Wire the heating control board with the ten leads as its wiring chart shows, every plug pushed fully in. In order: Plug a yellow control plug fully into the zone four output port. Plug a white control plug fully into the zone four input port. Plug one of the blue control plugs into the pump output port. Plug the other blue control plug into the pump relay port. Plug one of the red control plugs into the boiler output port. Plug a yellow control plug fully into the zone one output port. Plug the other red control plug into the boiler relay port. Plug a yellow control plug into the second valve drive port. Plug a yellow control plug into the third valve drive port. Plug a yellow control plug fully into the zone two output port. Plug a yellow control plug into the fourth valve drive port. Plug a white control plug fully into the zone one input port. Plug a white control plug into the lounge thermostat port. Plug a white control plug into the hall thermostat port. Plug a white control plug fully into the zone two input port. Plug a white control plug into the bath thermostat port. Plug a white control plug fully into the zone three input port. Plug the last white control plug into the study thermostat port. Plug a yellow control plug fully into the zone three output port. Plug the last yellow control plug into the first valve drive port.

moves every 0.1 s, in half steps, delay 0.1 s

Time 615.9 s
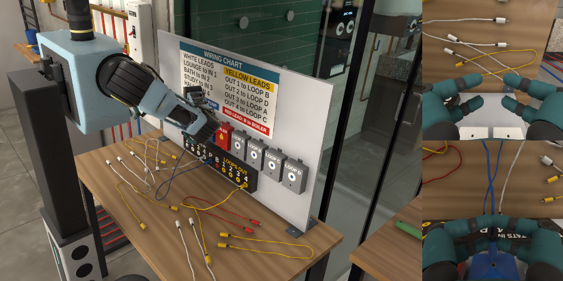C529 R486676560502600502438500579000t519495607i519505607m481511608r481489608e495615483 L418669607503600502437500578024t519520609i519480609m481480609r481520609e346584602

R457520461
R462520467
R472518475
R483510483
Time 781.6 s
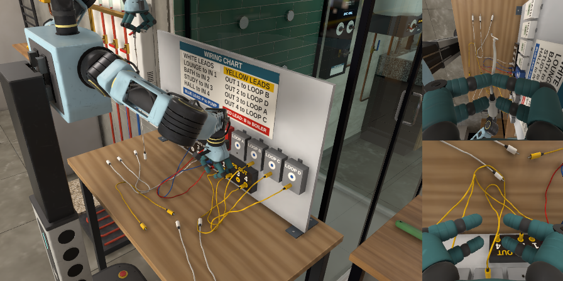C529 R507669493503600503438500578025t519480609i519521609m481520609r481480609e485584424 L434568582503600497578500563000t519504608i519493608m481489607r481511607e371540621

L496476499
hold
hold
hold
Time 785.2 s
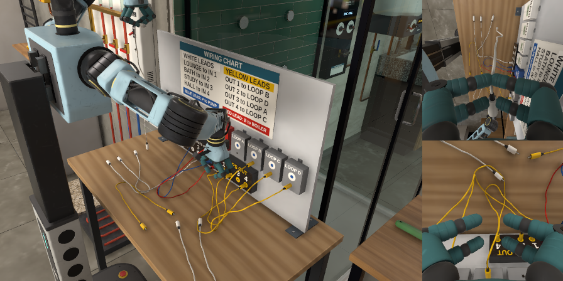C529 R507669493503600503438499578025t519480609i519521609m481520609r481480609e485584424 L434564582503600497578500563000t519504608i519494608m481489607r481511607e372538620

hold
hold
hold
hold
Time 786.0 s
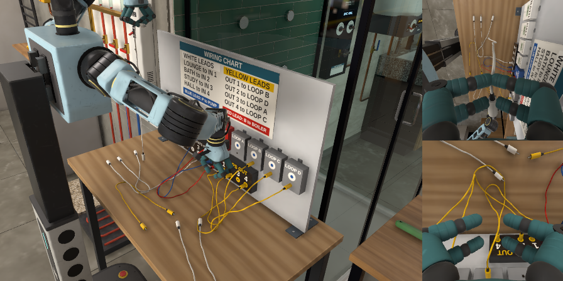C529 R507669493503600503438499578025t519480609i519521609m481520609r481480609e485584424 L434564582503600497578500563000t519504608i519494608m481489607r481511607e372538620

hold
hold
hold
L495500506e494496498
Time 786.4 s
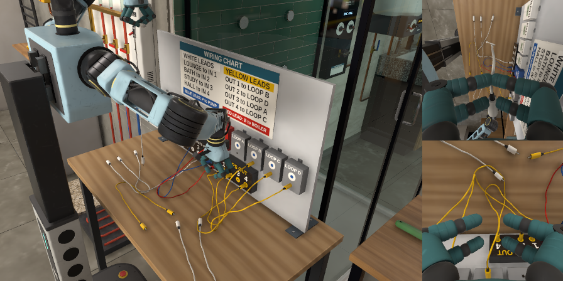C529 R507669493503600503438499578025t519480609i519521609m481520609r481480609e485584424 L434564581503600497578500563000t519504608i519494608m481489607r481511607e372538620

L492500514
L488502528500502500500
L481504544
L478506559500504500500
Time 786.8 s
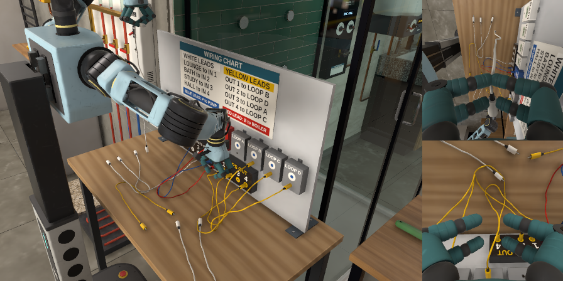C529 R507669493503600503438499578025t519480609i519521609m481520609r481480609e485584424 L433564584503600497578500563000t519504608i519494608m481489607r481511607e370538620

L474508571
L474508579500504500500
L472508580
L472508580502504501500e459520511
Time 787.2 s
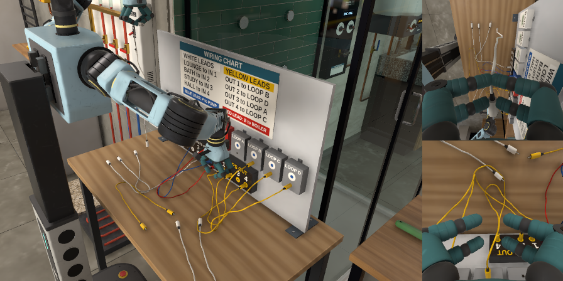C529 R507669493503600503438499578025t519480609i519521609m481520609r481480609e485584424 L430566595503600496579500561000t519504608i519494608m481489607r481511607e365542623

L471508579502504501500e453510504
L471508579503504500500e455508502
L471508579503504500500e462514503
L472510580503504500500e468518505
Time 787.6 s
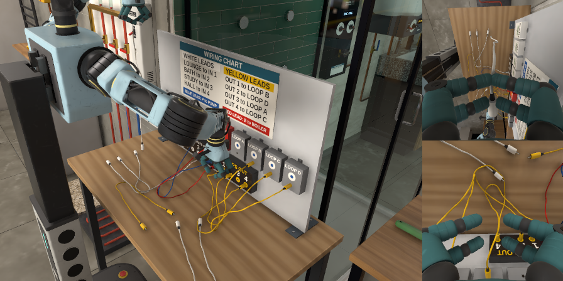C529 R507669493503600503438499578025t519480609i519521609m481520609r481480609e485584424 L426567608503600496581500559000t519504608i519494608m481489607r481511607e358545625

L474514581500506500500
L477524581
L483538573502506501500
L499558543
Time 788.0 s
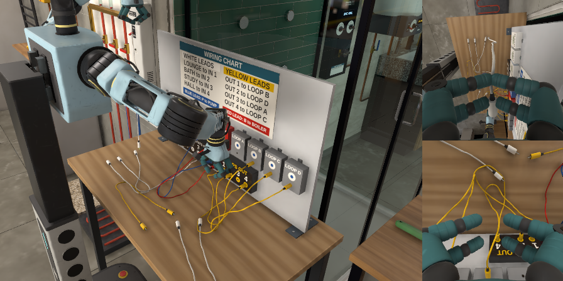C529 R507669493503600503438500578025t519480609i519521609m481520609r481480609e485584424 L422570621503600496582500557000t519504608i519494608m481489607r481511607e353549626

L518574506503502500500
L537584466503498500500
L551586439501494498500e528512507
L561588416500490500500e545502505
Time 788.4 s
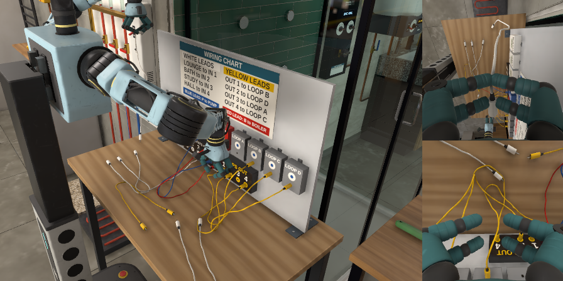C529 R507669493503600503438500578025t519480609i519521609m481520609r481480609e485584424 L425581623502600497583500556000t519504608i519494608m481489607r481511607e352553627

L571590401498486499500e562498503
L576592392498482499500
L574596387498476499500
L564604387500468500500
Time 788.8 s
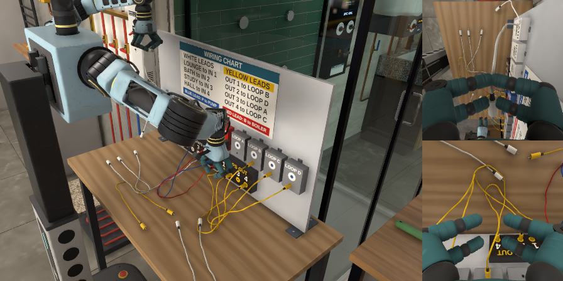C529 R507669493503600503438500578025t519480609i519521609m481520609r481480609e485584424 L437596608502600497578500563000t519504608i519494608m481489607r481511607e360553627

L548612388500460500500
L524624392500450500500
L505632397502442501500
L487640403500436503500
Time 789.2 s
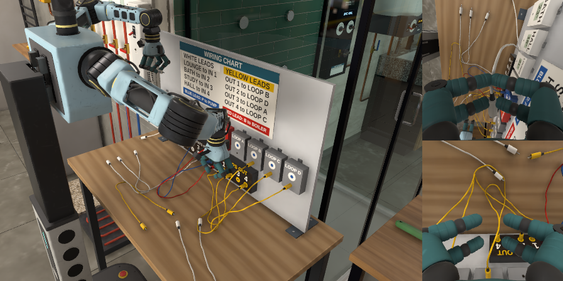C529 R508669493503600503438500578025t519480609i519521609m481520609r481480609e485584424 L445614591501600499562500578000t519504608i519493608m481489607r481511607e375555627

L478642409499432504500
L473642412499430504500e568546482
L471644414501430506500e570554479
L473646418502428504500e574566472
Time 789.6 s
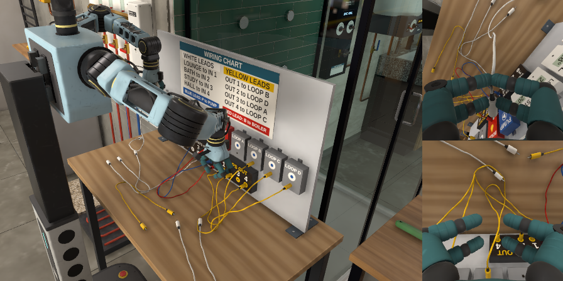C529 R507669493503600503438500578025t519480609i519521609m481520609r481480609e485584424 L442637577498600500530501595000t519504608i519493608m481489607r481511607e385562625

Re500502500 L479650427502428504500e568578469
L493654454502428501500
L510656485501430498500
L528652520502436494500
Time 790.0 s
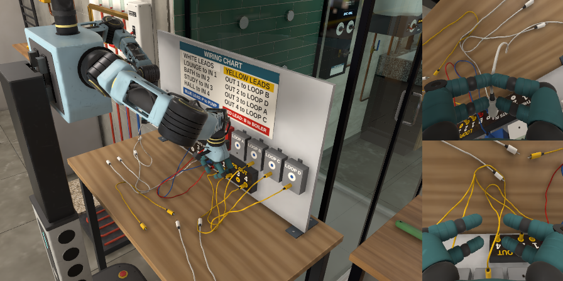C529 R508669493503600503438499578025t519480609i519521609m481520609r481480609e485584424 L440661566495600500491500600000t519504608i519493608m481489607r481511607e396573620

L543646549502442491500
L553640568502446491500e506578477
L558636579503450490500e507574472
L561628581505452491500e514572463
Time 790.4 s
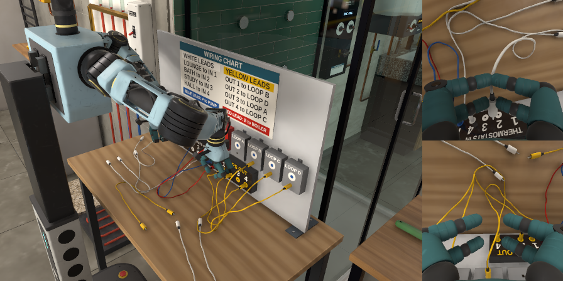C529 R507669493503600503438500578025t519480609i519521609m481520609r481480609e485584424 L447684573497600500460499592000t519504608i519493608m481489607r481511607e399588617

L561618581505458491500
L558588572503470492500
L551558558
L539530541500494497500
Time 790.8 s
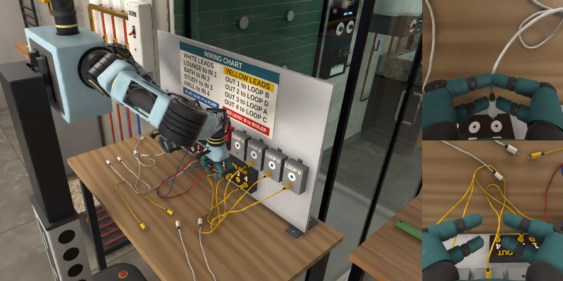C529 R508669493503600503438499578025t519480609i519521609m481520609r481480609e485584424 L457702585500600501442499581000t519504608i519494608m481489607r481511607e401599610

L526514528
L516506515
hold
hold
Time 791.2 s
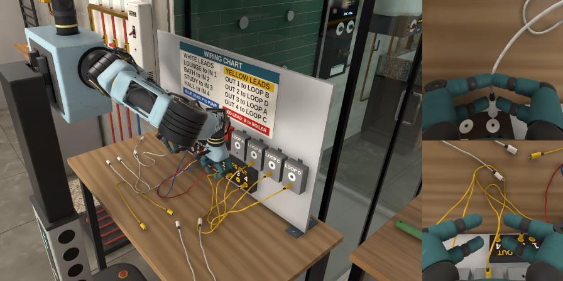C529 R507669493503600503438499578025t519480609i519521609m481520609r481480609e485584424 L462705590500600501440500580000t519504608i519494608m481489607r481511607e403603606

hold
L497498500
hold
L499498502501502498500
L500498503
L503498505
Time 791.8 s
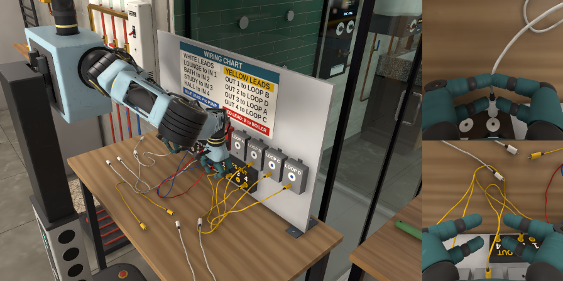C529 R507669493503600503438499578025t519480609i519521609m481520609r481480609e485584424 L462705590501600501441500580000t519504608i519494608m481489607r481511607e403603606

L505498507
L507498508
L507498508
L507498508
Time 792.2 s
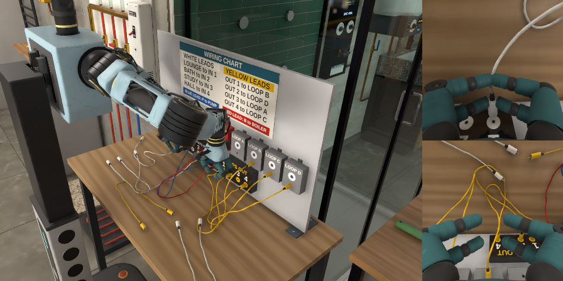C529 R507669493503600503438499578025t519480609i519521609m481520609r481480609e485584424 L463705591501600501441500581000t519504608i519494608m481489607r481511607e404603606

L507498508
L507498508
L508496509
L510496510
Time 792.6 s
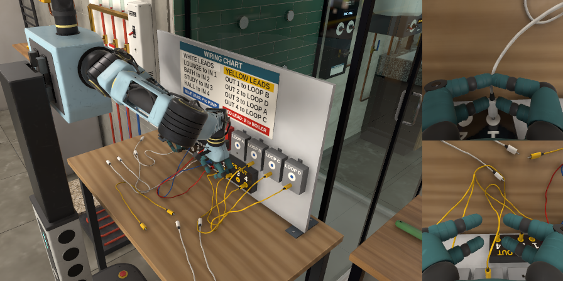C529 R507669493503600503438499578025t519480609i519521609m481520609r481480609e485584424 L465705592501600501441500581000t519504608i519494608m481489607r481511607e404603605

L513496513
L514498514
L516498515
L516498515
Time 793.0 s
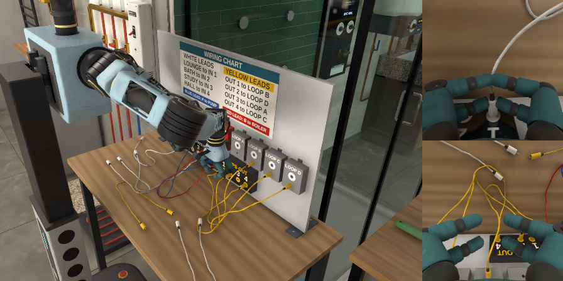C529 R507669493503600503438499578025t519480609i519521609m481520609r481480609e485584424 L466704593501600501441500581000t519504608i519494608m481489607r481511607e405604604

hold
L505500507
L499500502
L496500499
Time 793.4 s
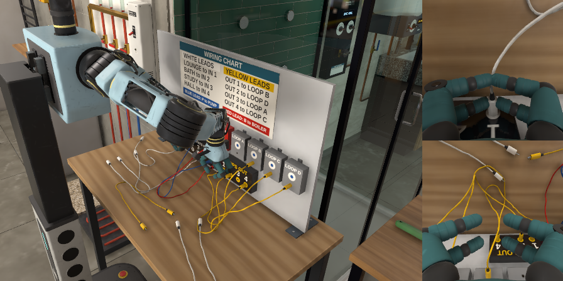C529 R507669493503600503438499578025t519480609i519521609m481520609r481480609e485585424 L467704594501600501441500581000t519504608i519494608m481489607r481511607e406604603

hold
L496498499
hold
hold
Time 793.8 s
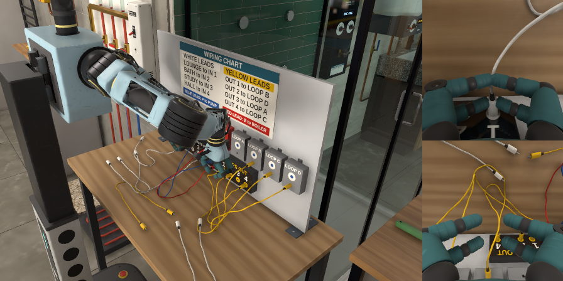C529 R508669493503600503438499578025t519480609i519521609m481520609r481480609e485584424 L467704594502600501441500581000t519504608i519494608m481489607r481511607e405604604

hold
hold
Lt500494493i500511489m500512490r500488490
Lt500506499i500498497m500501498r500499498
Lt500514501i500488501m500492502r500508502
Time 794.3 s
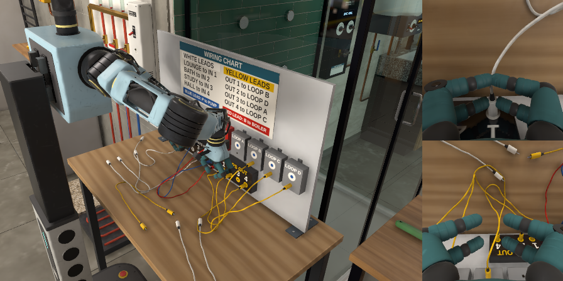C529 R507669493503600503438499578025t519480609i519521609m481520609r481480609e485584424 L467704593501600501441500581000t519505608i519493608m481488607r481512607e405604604

Lt500515502i500486502m500491502r500509502
Lm500491502r500509502
Li500494501m500496501r500504501
Lt500501500m500499500r500501500
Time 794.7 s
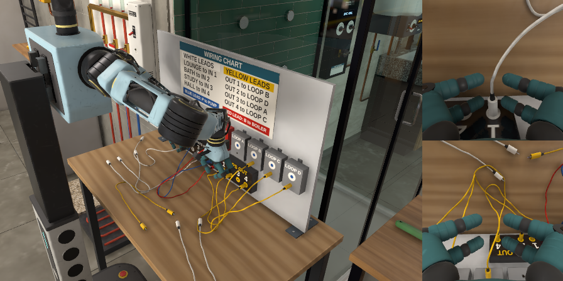C529 R507669493503600503438499578025t519480609i519521609m481520609r481480609e485584424 L467704593501600501441500581023t519520609i519481609m481480609r481520609e405604604

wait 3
L494492498
L488482496501500498500e498482516
L476462489502498497500e488464534
L462444487501494496500
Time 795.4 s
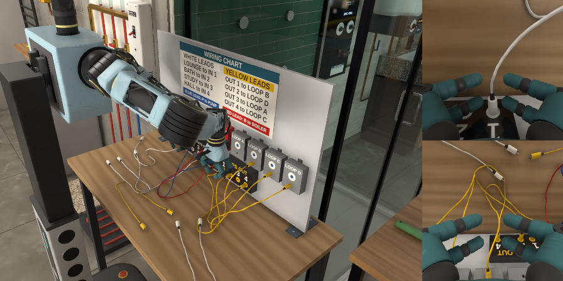C529 R507669493503600503438499578025t519480609i519521609m481520609r481480609e485584424 L466703593502600502441500581024t519520609i519480609m481479609r481521609e405603605

L430428498500484497500
L404422518498474499500
L385430552499464502500
L381444582498456503500e390448574
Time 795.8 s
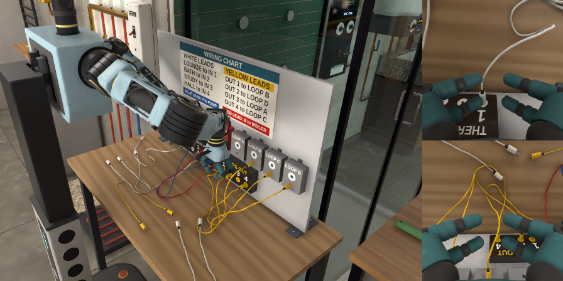C529 R508669493503600503438499578025t519480609i519521609m481520609r481480609e485584424 L456692593504600503434500575024t519520609i519480609m481479609r481521609e398594615

L384458605496452505500e386456560
L388466616495452503500e383462548
L390470620495452503500e379466537
L390470622495452503500e382466527
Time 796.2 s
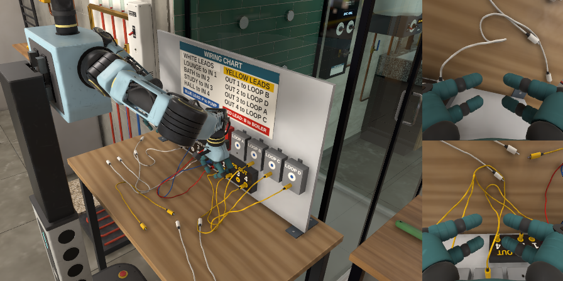C529 R507669493503600503438499578025t519480609i519521609m481520609r481480609e485584424 L438685609502600502418501557024t519520609i519480609m481479609r481521609e380586626

L390470622495452503500
L393474622496452505500
L398500616498454503500
L408534603498460503500
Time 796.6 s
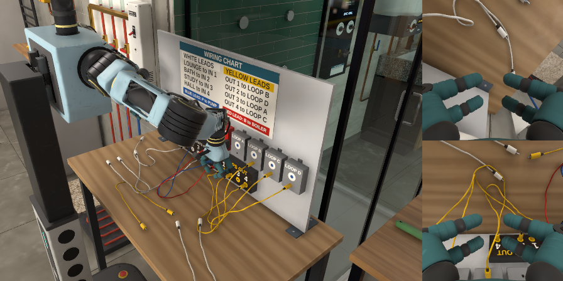C529 R507669493503600503438499578025t519480609i519521609m481520609r481480609e485584424 L421681629501600499406501533024t519520609i519480609m481479609r481521609e360581630

L433582572499472502500
L462618541499484502500
L485632516e560564489
L495624503e565566485
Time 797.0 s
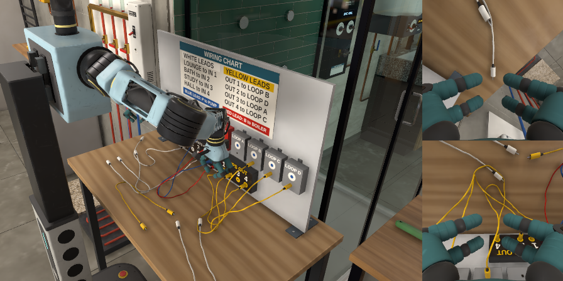C529 R507669493503600503438500578025t519480609i519521609m481520609r481480609e485584424 L411694640500600497402500518024t519520609i519480609m481479609r481521609e355585629

L498596496
L498566496
L498538496
hold
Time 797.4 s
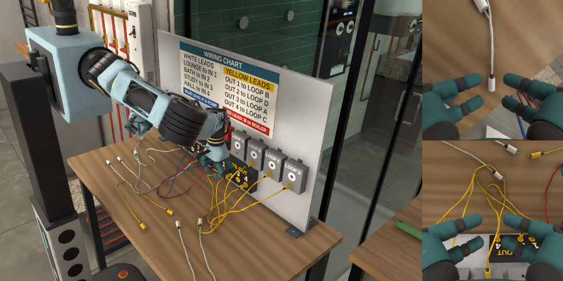C529 R507669493503600503438500578025t519480609i519521609m481520609r481480609e485584424 L411709641499600497402500517024t519520609i519480609m481479609r481521609e364594627

hold
hold
hold
hold
hold
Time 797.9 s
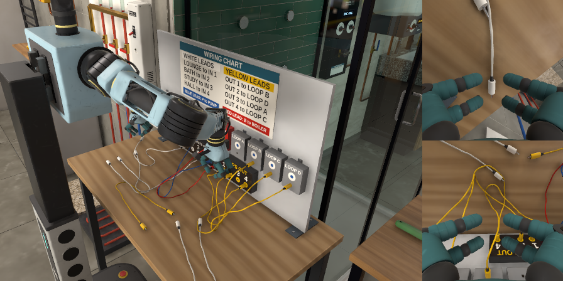C529 R507669493503600503438500578025t519480609i519521609m481520609r481480609e485584424 L411710640500600498402500518024t519520609i519480609m481479609r481521609e365596626

L500498497
hold
L501498498
hold
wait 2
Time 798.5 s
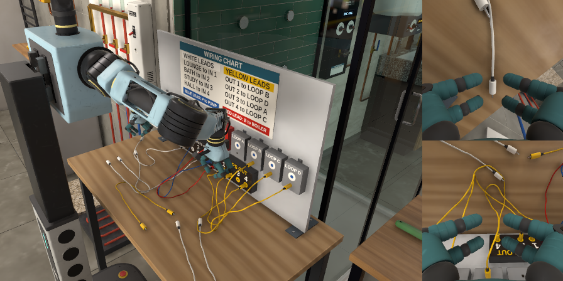C529 R507669493503600503438500578025t519480609i519521609m481520609r481480609e485584424 L411710640500600498402500518024t519520609i519480609m481479609r481521609e365596626

L498506499
L497518498
L497534498
L497548498503498500500
L498552499
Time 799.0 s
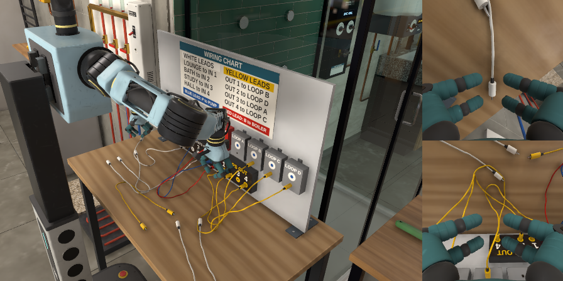C529 R507669493503600503438500578025t519480609i519521609m481520609r481480609e485584424 L411713640500600498402500518024t519520609i519480609m481479609r481521609e366598625

L498548499
L497536498
L497524498
L498514499
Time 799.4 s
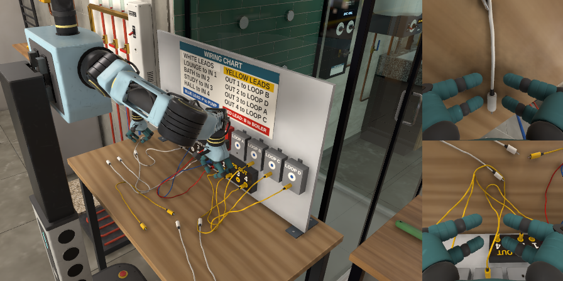C529 R507669493503600503438500578025t519480609i519521609m481520609r481480609e485584424 L411720640500600498401500517024t519520609i519480609m481479609r481521609e370604622

hold
hold
hold
Lm500500501
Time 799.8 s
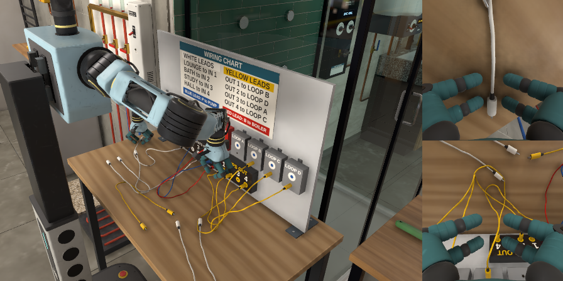C529 R507669493503600503438499578025t519480609i519521609m481520609r481480609e485584424 L411722640500600499401500517024t519520609i519480609m481480608r481520608e370605621

Lr500500501
Lt500495501i500505501m500504501r500496501
hold
Lt500495500i500505500m500504500r500496500
Lt500495500i500505500m500505500r500495500
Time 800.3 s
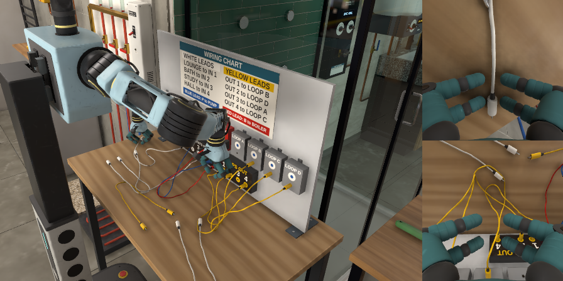C529 R507669493503600503438499578025t519480609i519521609m481520609r481480609e485584424 L411722640500600499401500517016t519516609i519484609m481483609r481517609e370605621

Lt500495500i500505500
Lt500495501m500504501r500496501
Lt500495501i500504501m500499501r500501501
Lt500495501i500505501
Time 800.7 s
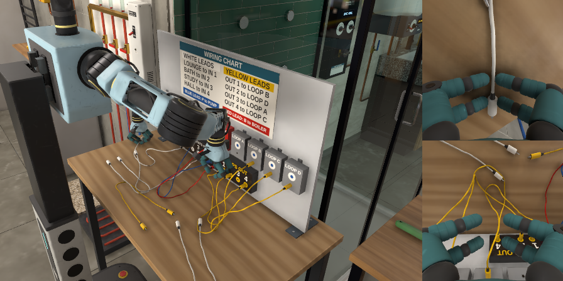C529 R507669493503600503438499578025t519480609i519521609m481520609r481480609e485584424 L411722640500600499401500517005t519510609i519489609m481487609r481514609e370605621

Lt500495500i500505500
Lt500495500i500505500
Lt500495496i500508494m500508495r500492495
Lt500490491i500515487m500516488r500484488
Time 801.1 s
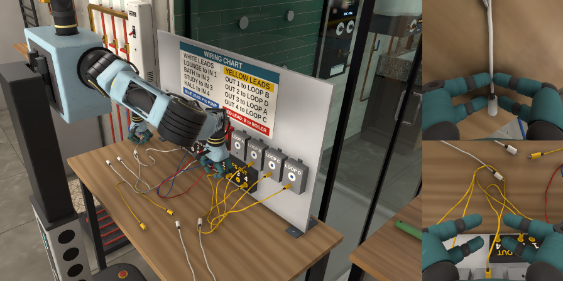C529 R507669493503600503438499578025t519480609i519521609m481520609r481480609e485584424 L411722640500600499401500517000t519507610i519490610m481485609r481515609e370605621

Lt500487487i500520480m500520483r500480483
L498502499500500500500
Li500519483m500517485r500482485
Lt500489491i500517485
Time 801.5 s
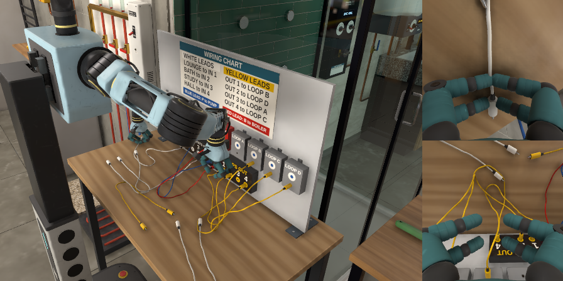C529 R507669493503600503438500578025t519480609i519521609m481520609r481480609e485584424 L411722640500600499401500517000t519505607i519494606m481489607r481511607e370605621

hold
hold
L498490493500502500500
L499474489500506500500
L496444479501510498500
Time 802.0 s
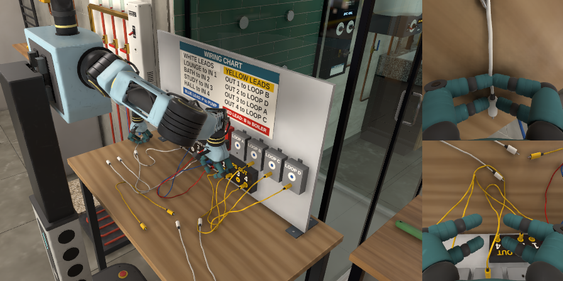C529 R507669493503600503438500578025t519480609i519521609m481520609r481480609e485584424 L411722640500600499401500517000t519505607i519494607m481489607r481511607e370605621

L495416468503514500500e463426534
L494386457503520500500e441414535
L494364447503524500500e426416528
L495350442503526500500
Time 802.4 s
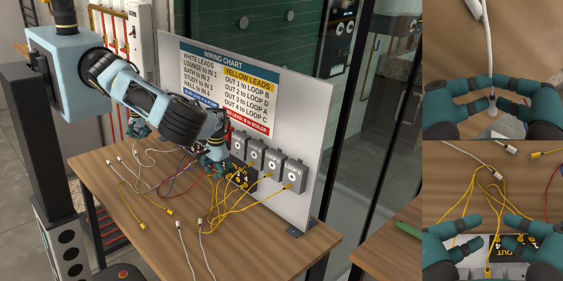C529 R507669493503600503438500578025t519480609i519521609m481520609r481480609e485584424 L411711636500600500403500524000t519505607i519494607m481489607r481511607e364595626

L496344441504526498500
L501346437504526498500
L508348432503526500500
L517352424502526501500
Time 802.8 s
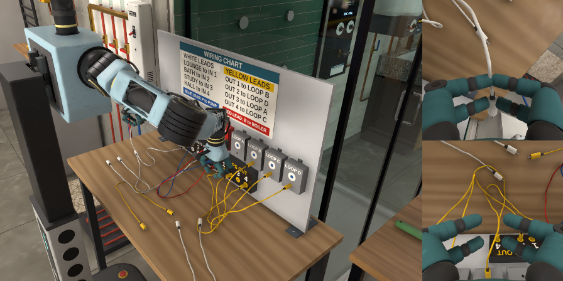C529 R507669493503600503438500578025t519480609i519521609m481520609r481480609e485584424 L410687627502600503407500537000t519505607i519494607m481489607r481511607e350583628

L526356419500528500500
L534362412500528500500e505462504
L539366409499528502500
L544370405499526502500
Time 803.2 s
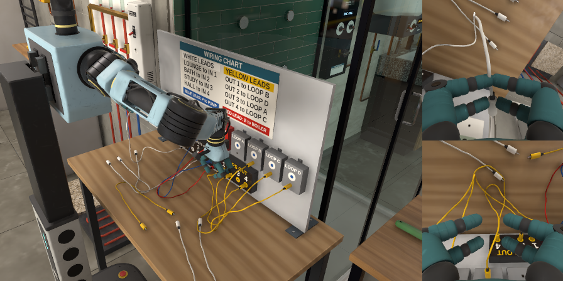C529 R507669493503600503438500578025t519480609i519521609m481520609r481480609e485584424 L414664615503600504414501551000t519505607i519494607m481489607r481511607e345577628

L546370404499526502500
L546372404499526502500
L546370404499526502500
L546372404499528502500
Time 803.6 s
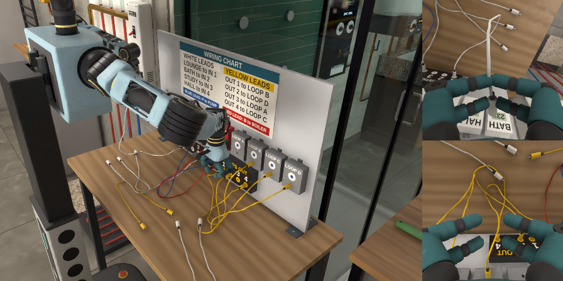C529 R507669493503600503438500578025t519480609i519521609m481520609r481480609e485584424 L422643600503600504422500562000t519505607i519494607m481489607r481511607e352571630

L549380406499528502500e596440495
L560422415499526502500e606452489
L572476432499524502500e609474484
L570546463499518502500e592510486
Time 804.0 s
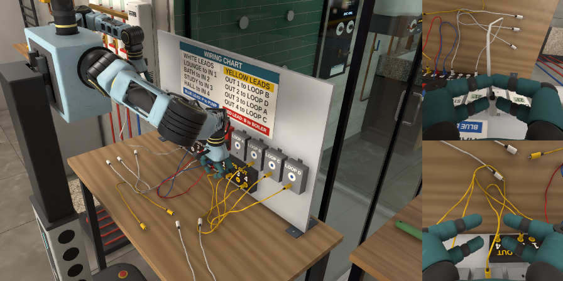C529 R507669493503600503438500578025t519480609i519521609m481520609r481480609e485584424 L430625586504600504432500573000t519505607i519494607m481489607r481511607e367562629

L562600496e569542491
L551636520e549560493
L544650532498502499500e539568495
L540654537498502499500e536568490
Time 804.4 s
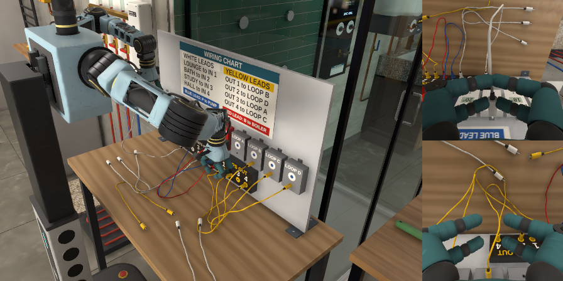C529 R508669493503600503438499578025t519480609i519521609m481520609r481480609e485584424 L441636582502600503437499578000t519505607i519494607m481489607r481511607e380566627

L540654537498502499500e537572486
L543650536e542570479
L544640538498502499500
L546606539
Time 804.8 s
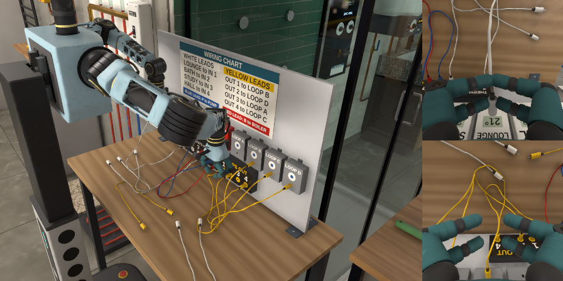C529 R507669493503600503438500578025t519480609i519521609m481520609r481480609e485584424 L448660588501600501438500578000t519505607i519494607m481489607r481511607e387577625

L543568539
L535536533500502497500
L524516524
L512508514500502500500
